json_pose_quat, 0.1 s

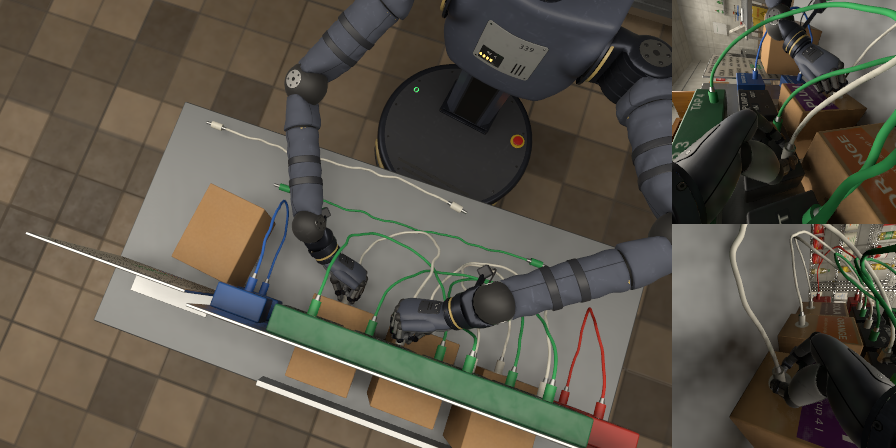R 681 -50 55, 69 24 -69, -32 95 1, 3, tips 20 34 124, 16 60 125, 7 45 63, -10 43 55, -22 42 51. L 698 86 243, 66 5 -75, -7 100 0, 3, tips 19 -34 124, 16 -60 125, 7 -45 63, -10 -43 55, -22 -42 51. Base. Camera 714 -30 1345, -13 -10 -99, -49 87 -2
{"right": {"position": [0.681, -0.050, 0.055], "rotation": [0.391, -0.145, 0.907, 0.067], "gripper": 0.003, "thumb": [0.020, 0.034, 0.124], "index": [0.016, 0.060, 0.125], "middle": [0.007, 0.045, 0.063], "ring": [-0.010, 0.043, 0.055], "little": [-0.022, 0.042, 0.051]}, "left": {"position": [0.698, 0.086, 0.243], "rotation": [0.356, -0.033, 0.934, 0.014], "gripper": 0.003, "thumb": [0.019, -0.034, 0.124], "index": [0.016, -0.060, 0.125], "middle": [0.007, -0.045, 0.063], "ring": [-0.010, -0.043, 0.055], "little": [-0.022, -0.042, 0.051]}, "base": [0.000, 0.000, 0.000]}

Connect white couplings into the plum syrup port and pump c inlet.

{"right": {"position": [0.693, -0.047, 0.054], "rotation": [0.394, -0.139, 0.906, 0.061], "gripper": 0.000, "thumb": [0.018, 0.065, 0.110], "index": [0.022, 0.028, 0.110], "middle": [0.007, 0.045, 0.064], "ring": [-0.010, 0.044, 0.055]}, "left": {"position": [0.711, 0.088, 0.240], "rotation": [0.357, -0.042, 0.933, 0.013], "gripper": 0.000, "thumb": [0.019, -0.064, 0.110], "index": [0.021, -0.031, 0.111], "little": [-0.021, -0.042, 0.051]}}
